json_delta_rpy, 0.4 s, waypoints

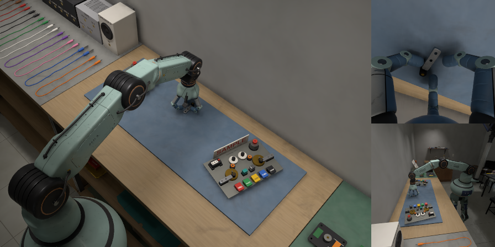R 86 -692 874, 3 -2 -100, 99 10 3, 36, tips 0 -26 133, 22 13 133, -23 13 132. Base. Camera -649 116 2085, 43 -47 -77, -72 -69 2

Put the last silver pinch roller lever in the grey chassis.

{"arm": {"position": {"x": -0.2, "y": 0.5, "z": -17.3}, "grip": 0.26, "thumb": {"thumb_x": 0.0, "thumb_y": -0.1, "thumb_z": 0.0}, "index": {"index_x": 0.3, "index_y": 0.6, "index_z": -0.1}, "middle": {"middle_x": -0.4, "middle_y": 0.9, "middle_z": 0.0}}, "base": {"forward": 0.1, "left": 0.0, "turn_left": 0.0}}
